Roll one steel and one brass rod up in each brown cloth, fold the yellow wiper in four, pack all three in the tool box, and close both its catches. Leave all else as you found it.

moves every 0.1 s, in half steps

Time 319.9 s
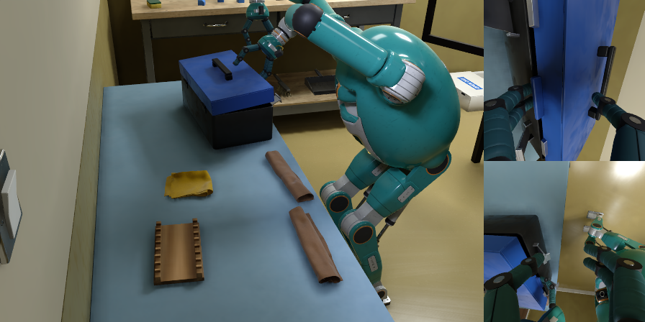C531 R516647722505594465593509536060t500460646i512538647m488537647e570619782 L503653663430568477435427479084t500551646i512450646m488450646e547594604

L492464496502500495500m500501501
L490462497502502495500
L488462496
L485462495500502496500
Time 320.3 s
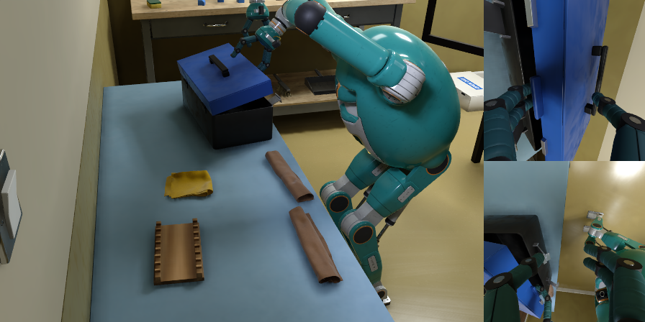C531 R516647722505594465593509536060t500460646i512538647m488537647e570619782 L502646663433571478433429479085t500551646i512449646m488449647e548592602

L483462496502502495500i500503501
L483464494502502495500m500502500
L480466492501504497500
L480466492501504497500
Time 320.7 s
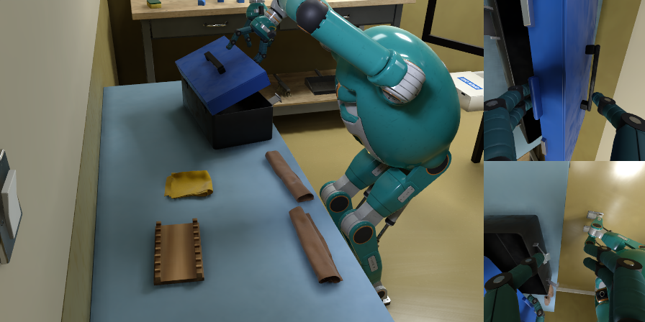C531 R516647722505594465593509536060t500460646i512538647m488537647e570619782 L498638662435573480430432479085t500551646i512449647m488449647e549590599

L478468493501504497500
L476470492501506497500
L473470491501506497500i500504501
L472472489501504497500i500505501
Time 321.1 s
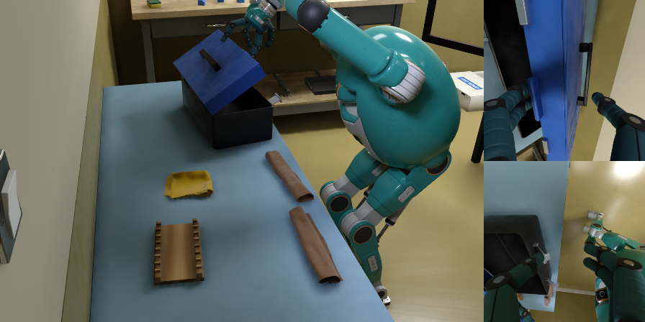C531 R516647722505594465593509536060t500460646i512538647m488537647e570619782 L493631660436575483428434481085t500551646i512449647m488450647e549589597

L473476491499504498500
L476480492499504498500
L478482493i500504500m500501500
L483484494502502499500m500499500
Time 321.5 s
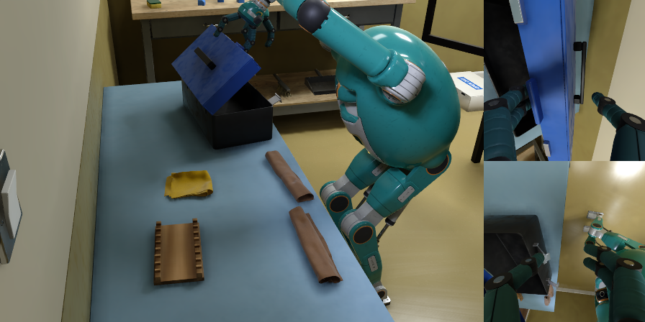C531 R516647722505594465593509536060t500460646i512538647m488537647e570619782 L488626658437576485426435483084t500551646i512450647m488450647e549589596

L485488495
L487490494500502500500
L490494497
L493496498i500502499
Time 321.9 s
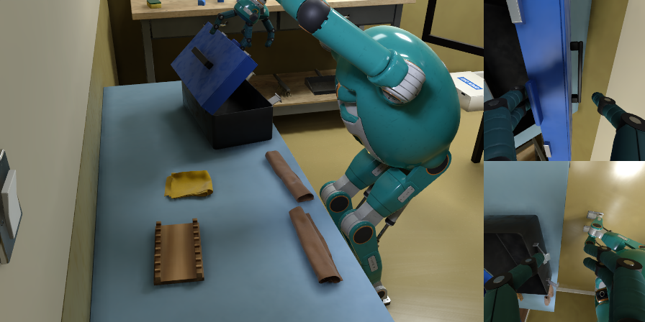C531 R516647722505594465593509536060t500460646i512538647m488537647e570619782 L486624657437576486426435483084t500551646i512451647m488450647e549589596

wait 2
Li500501500
hold
L500498500
L497498499499500498500i500501500
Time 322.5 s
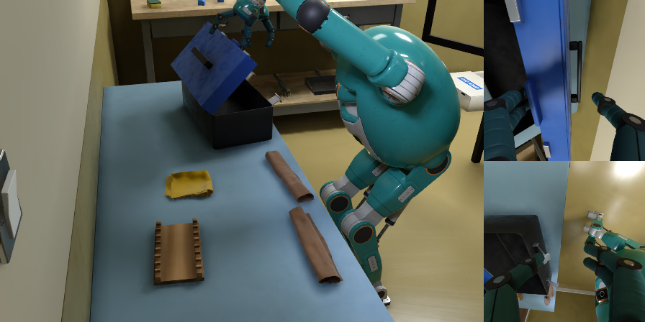C531 R516647722505594465593509536060t500460646i512538647m488537647e570619782 L485624657437576486426435483085t500551646i512450646m488450647e549589596

L492498496
L485498495501502497500
L480498492
L473498491i500502501
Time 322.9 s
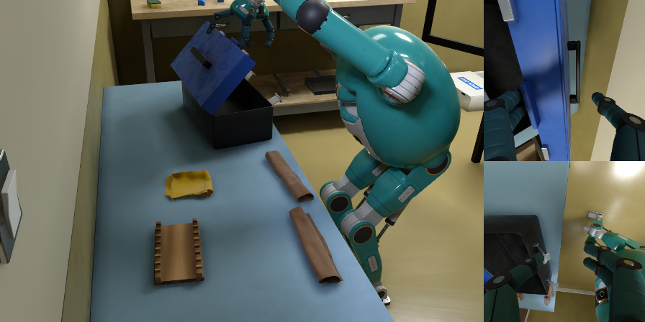C531 R516647722505594465593509536060t500460646i512538647m488537647e570619782 L483624656438577487425436484085t500551646i512449646m488450647e549590596

L471498490499502498500
L468498488500502496500
L465498487
L465498487501502497500
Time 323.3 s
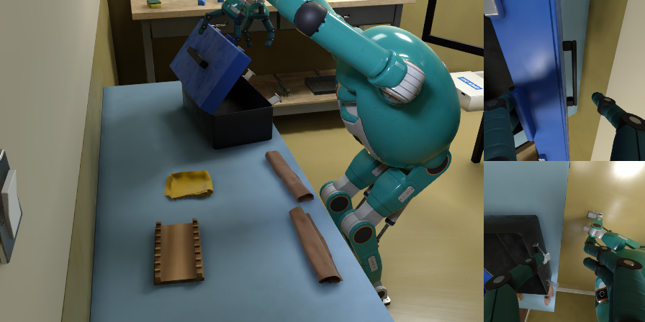C531 R516647722505594465593509536060t500460646i512538647m488537647e570619782 L476623654440579487423438484085t500551646i512450647m488450647e547592597

L465496487
L465498487500502500500
L465500487500502500500
L465502487
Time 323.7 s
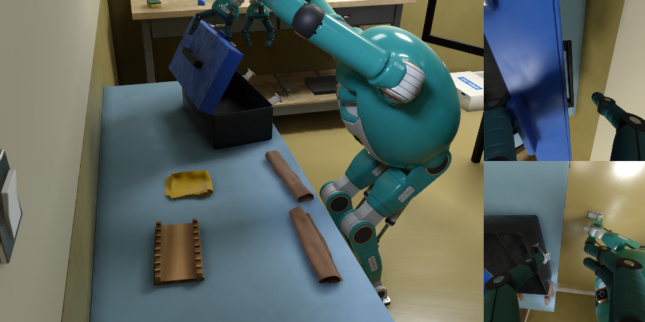C531 R516647722505594465593509536060t500460646i512538647m488537647e570619782 L468623651440579488422439485084t500551646i512450647m488450647e546594599

L468502488500502500500
L468502488500504500500
L468502488i500499500
L472504489
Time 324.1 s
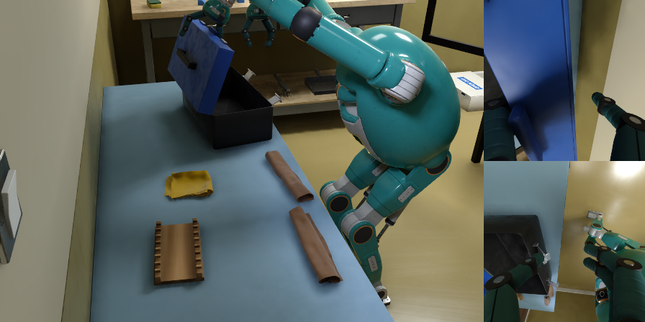C531 R516647722505594465593509536060t500460646i512538647m488537647e570619782 L461623648441580489421440486084t500551646i512451647m488450647e545596601

L476506492499502503500
L480504492
L485502493
L490502497501500502500
